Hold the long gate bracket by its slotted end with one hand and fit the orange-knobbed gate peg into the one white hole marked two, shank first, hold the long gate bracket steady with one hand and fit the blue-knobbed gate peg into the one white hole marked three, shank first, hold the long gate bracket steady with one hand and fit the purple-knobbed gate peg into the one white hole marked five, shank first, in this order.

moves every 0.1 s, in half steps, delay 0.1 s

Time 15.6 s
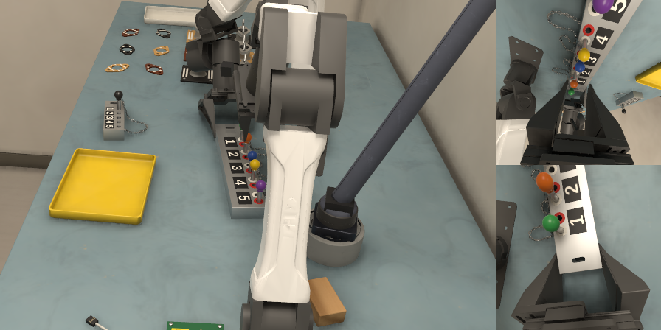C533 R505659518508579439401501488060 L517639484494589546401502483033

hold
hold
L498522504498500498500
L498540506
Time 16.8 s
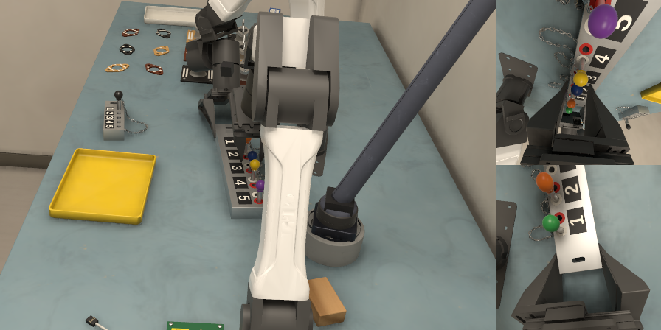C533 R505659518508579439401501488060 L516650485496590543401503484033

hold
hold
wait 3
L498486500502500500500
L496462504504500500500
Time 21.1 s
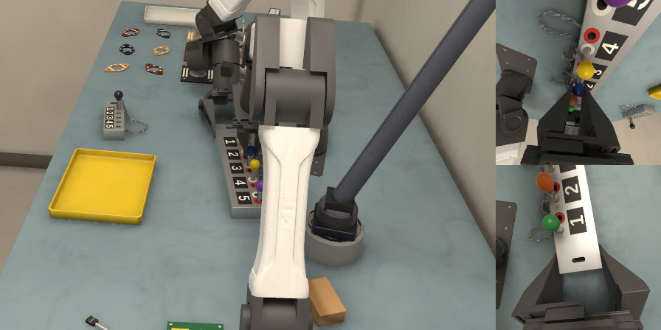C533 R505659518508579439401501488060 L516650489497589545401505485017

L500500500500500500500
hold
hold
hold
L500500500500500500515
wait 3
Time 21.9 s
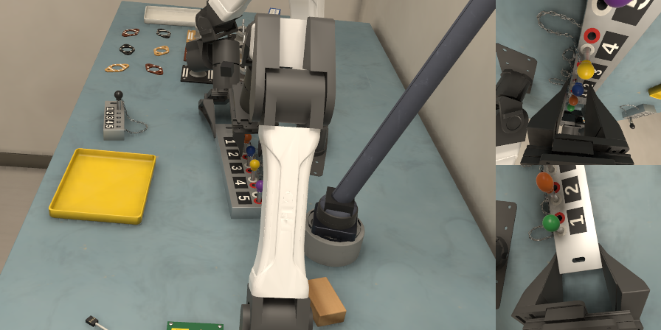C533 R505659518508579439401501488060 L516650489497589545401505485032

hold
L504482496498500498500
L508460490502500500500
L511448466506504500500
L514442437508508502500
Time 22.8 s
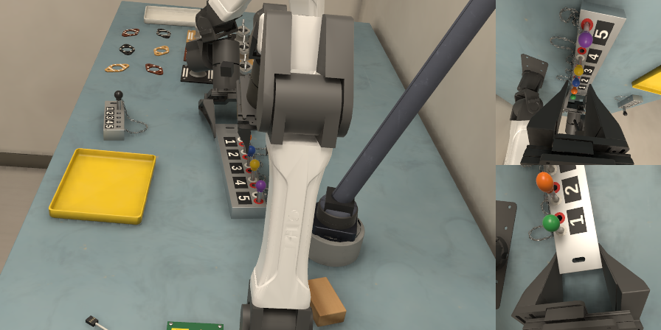C533 R505659518508579439401501488060 L519638473499587550400504491032

L513508431506512500500
L510518450506510500500
L509516472504508500500
hold
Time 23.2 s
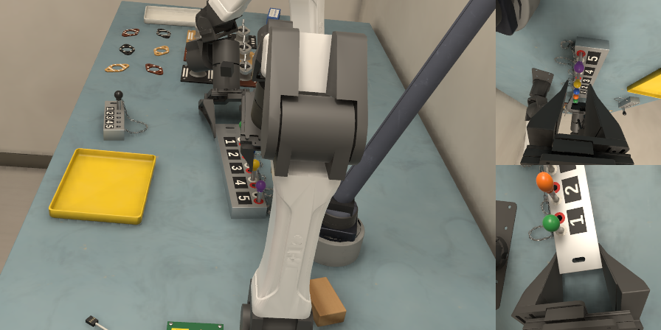C533 R505659518508579439401501488060 L520640460502585552400504498032

hold
L502518502500502500500
L502538506496500502500
L502552510
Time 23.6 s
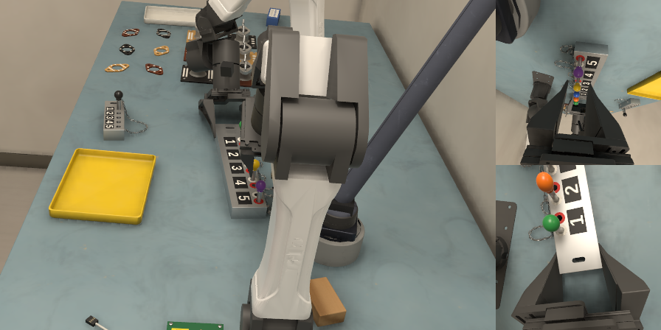C533 R505659518508579439401501488060 L520642460502585552400504498032

L502554512
L502544506
L502532502
hold
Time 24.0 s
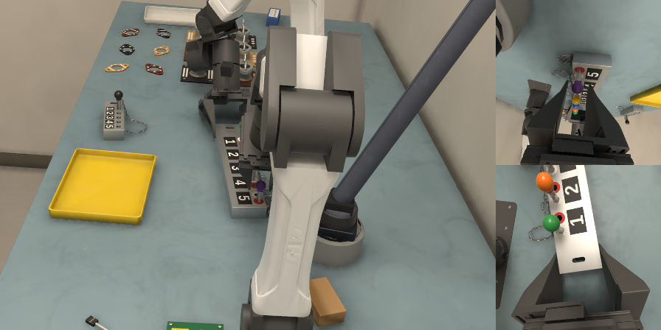C533 R505659518508579439401501488060 L521650462502586551400503498032

hold
L502510500
L502510500498500500468
hold
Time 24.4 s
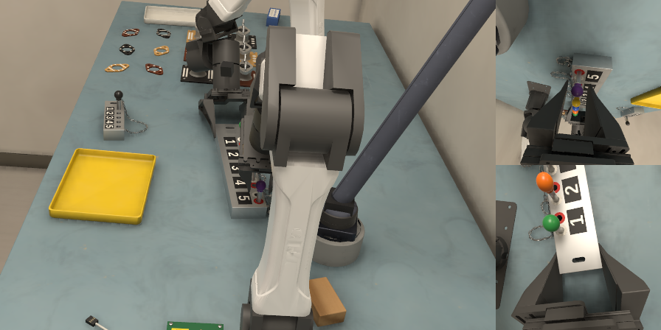C533 R505659518508579439401501488060 L521651462502586551400503498030

hold
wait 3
L500486502502500500500
L500466506504500500500
L502452506506500500500
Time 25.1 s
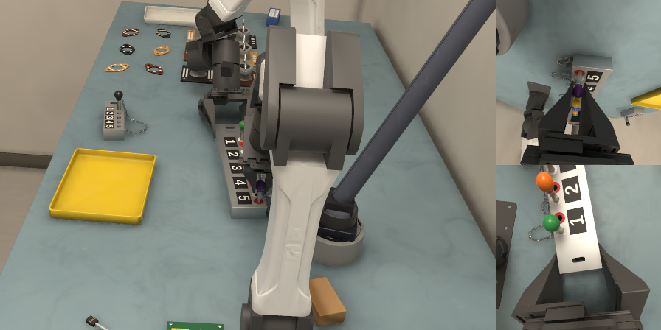C533 R505659518508579439401501488060 L521651462502586551400503498016

L502442506
L500446506
L500456508
L499474516
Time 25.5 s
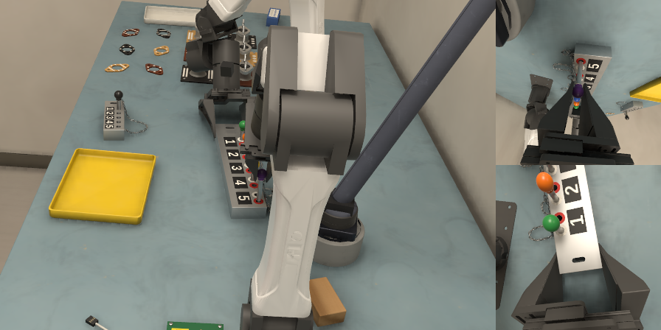C533 R505659518508579439401501488060 L520644463502585552400503498016

L495492524
L495502526502500500500
L493506522
L494512512
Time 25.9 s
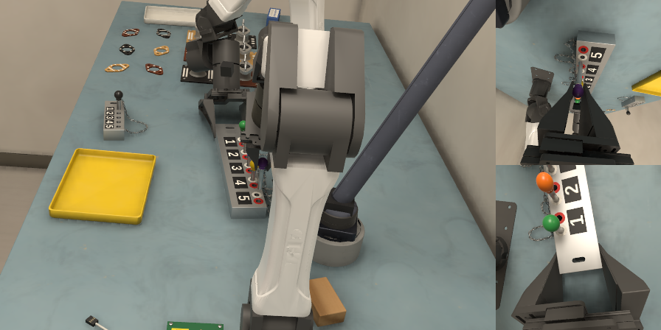C533 R505659518508579439401501488060 L520641466502584554400503498016

L496516506500500500500
L498514502
L498512498498500500500
hold
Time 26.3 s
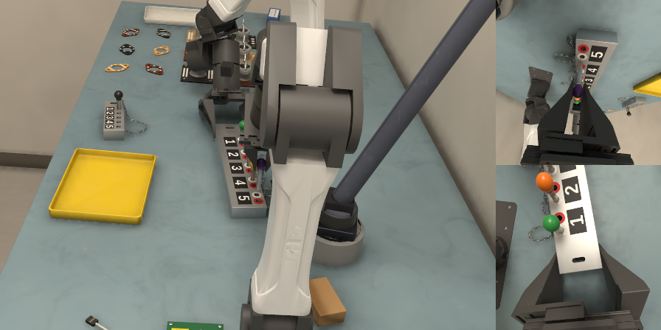C533 R505659518508579439401501488060 L520643467502584554400503498016

hold
hold
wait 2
L496514494494500500500
L496518492492500502500
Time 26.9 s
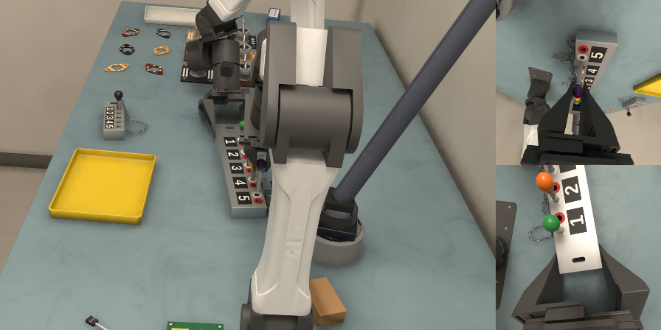C533 R505659518508579439401501488060 L520643467502584554400503498016

L498518492492500502500
L498516494
L496516496494498500500
L498518496
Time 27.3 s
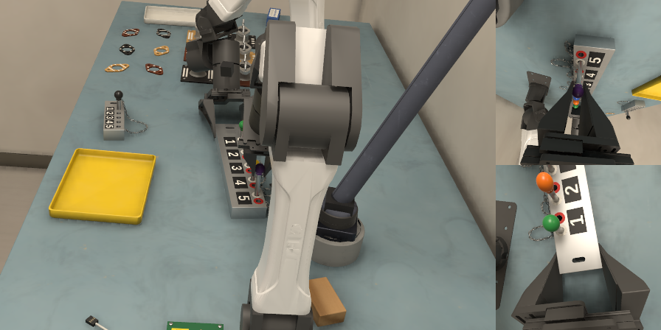C533 R505659518508579439401501488060 L519645466501586551400503497016

L500522496492500500500
L496526496490500500500
hold
L498524492
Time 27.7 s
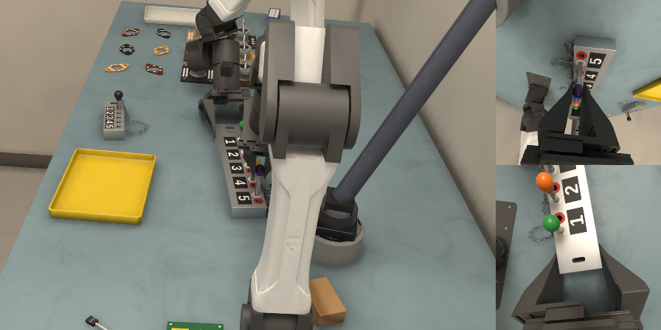C533 R505659518508579439401501488060 L519647467501587550400503498016

hold
hold
L498510490
hold
L498512490496500502508
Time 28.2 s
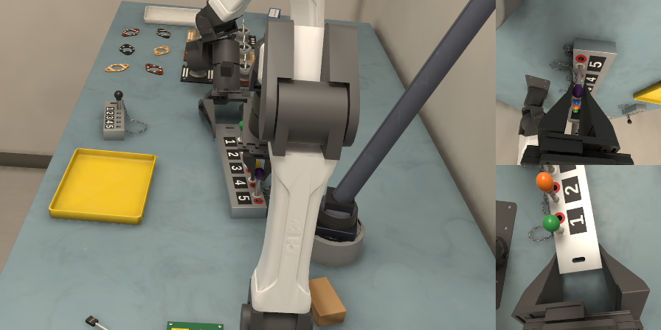C533 R505659518508579439401501488060 L520648467501587549400503498016

L502518492498500502500
L504526492502502504500
L504528492
L504522490
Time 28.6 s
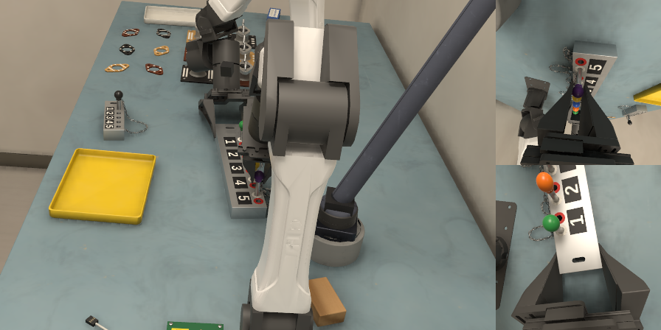C533 R505659518508579439401501488060 L520650467501586550400502498017

L502520488498500500508
L501524486496500500500
hold
L501524486
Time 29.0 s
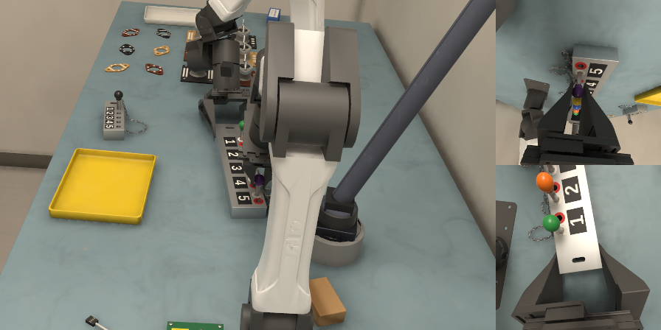C533 R505659518508579439401501488060 L520651467501585552400502498017

hold
hold
L500500500500500500500
hold
hold
hold
L500502500500500500515
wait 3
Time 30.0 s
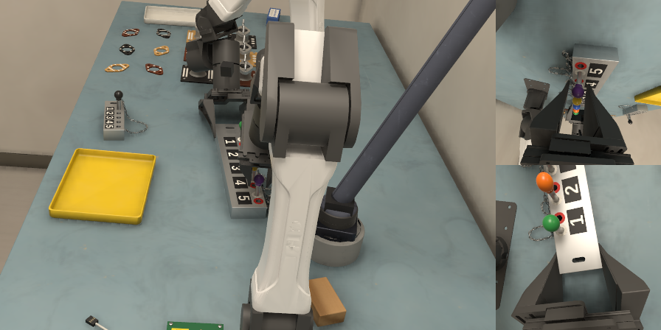C533 R505659518508579439401501488060 L520651467501585552400502498032

R500502496498500500515 L502494498498500500500
R500502498 L504474496500502500500
L502446492504500500500
L499416486
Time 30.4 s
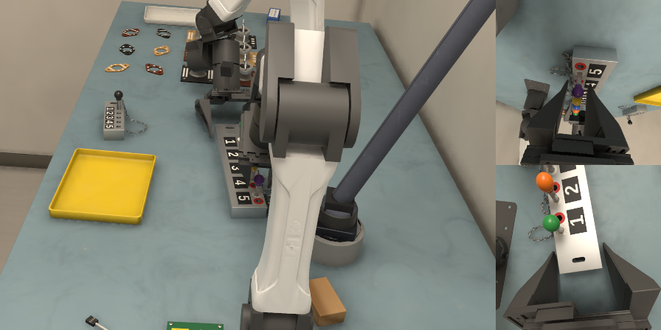C533 R505659518508579439401501488075 L520650466501586551400502499032

L497400476506500498528
L500400460504502498500
R498494500500500500500 L502416444502502498500
R496476506504502504500 L501440428498502498500
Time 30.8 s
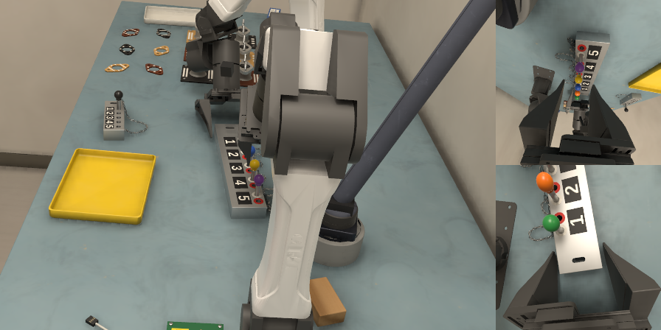C533 R505659518508579439401501488075 L520635461502585553400503499054

R494456512508506510500 L501458428
R495436514517510517500 L502470436
R497426514523514519500 L502484448498500500500
R499424514525516521500 L503496468
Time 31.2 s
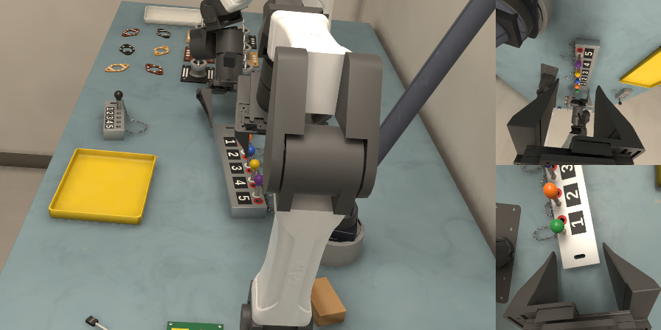C533 R505652519502582443400496491075 L520625449502585553400503499060

R503432514523516521500 L501502484
R505438518521516519500
R507444520519514517500
R505452524515510513500
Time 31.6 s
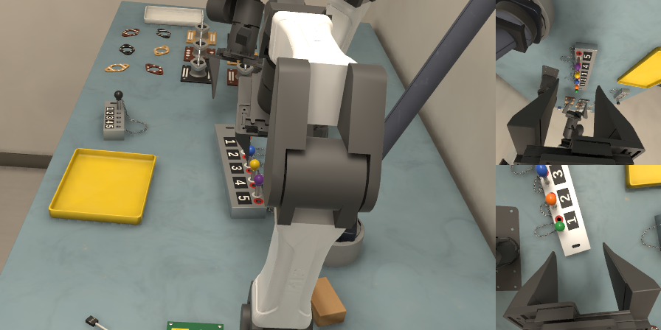C533 R505639521484589456402482500075 L520624446502585552400503499060

R507466522510504508500
R505480516
R502490508504500502500
hold
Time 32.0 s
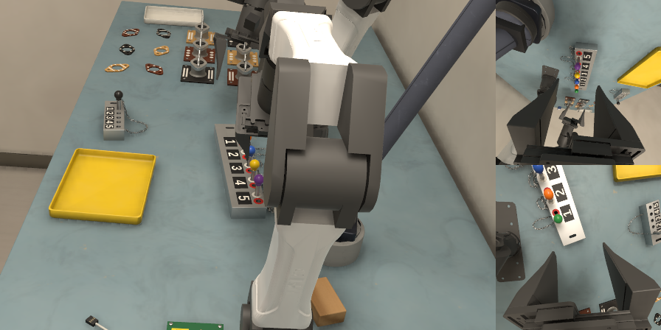C533 R506633525477590463403476503075 L520624446502585552400503499060

hold
hold
hold
hold
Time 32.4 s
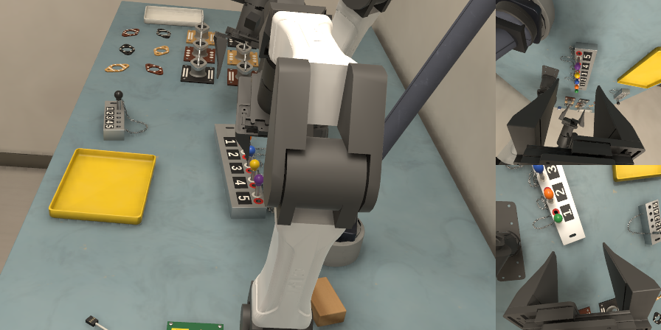C533 R506633525477590463403476503075 L520624446502585552400503499060

hold
hold
hold
hold
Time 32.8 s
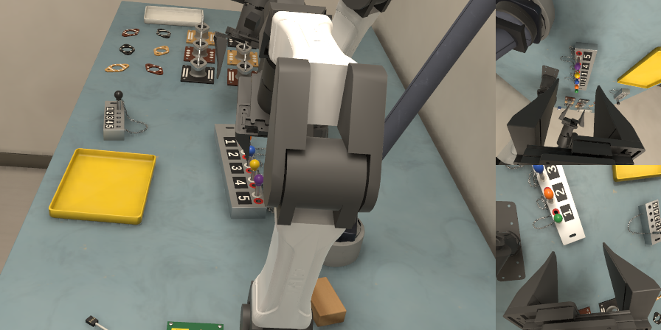C533 R506633525477590463403476503075 L520624446502585552400503499060

done
